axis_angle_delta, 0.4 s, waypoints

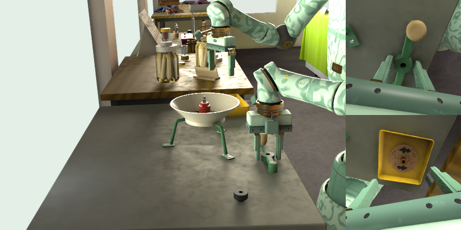R 422 -325 154, 0 0 -100, 42 -91 0, 110. L 381 119 15, 1 0 -100, -100 10 -1, 44. Base. Camera 697 1124 494, -6 -94 -32, -100 8 -5

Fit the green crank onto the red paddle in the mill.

left position: 0.0 0.0 1.1; gripper: 2.6
base: 0.0 0.0 0.0
